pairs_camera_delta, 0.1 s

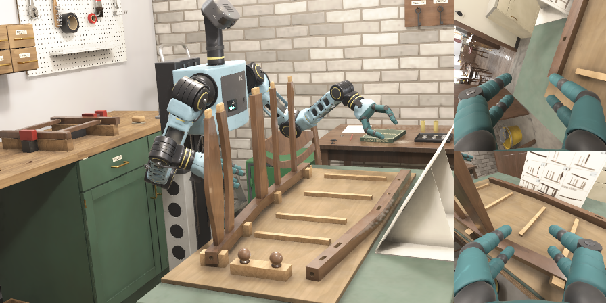R 26 71 1696, 93 33 15, 11 15 -98, 52, tips 19 -34 131, 19 34 131, -19 36 131, -19 -34 131. L 556 -83 2081, 61 63 -48, -64 75 17, 53, tips 19 35 131, 19 -34 131, -19 -34 131, -19 34 131. Base. Camera 599, -7 -97 -22

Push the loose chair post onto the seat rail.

R: position x=+21 y=-3 z=+9 rotation rx=-0.9 ry=-3.1 rz=+2.6 grip=-2 thumb thumb_x=-1 thumb_y=-1 thumb_z=+0 index index_x=+0 index_y=+0 index_z=+0 middle middle_x=+0 middle_y=-1 middle_z=+0 ring ring_x=+0 ring_y=-1 ring_z=-1 | L: position x=+1 y=+6 z=-18 rotation rx=+8.3 ry=+13.4 rz=-3.1 grip=+1 thumb thumb_x=+0 thumb_y=+0 thumb_z=+0 index index_x=+0 index_y=+0 index_z=+0 middle middle_x=+0 middle_y=-1 middle_z=+0 ring ring_x=+0 ring_y=+0 ring_z=+0 | base forward=+0 left=+0 turn_left=+0.0
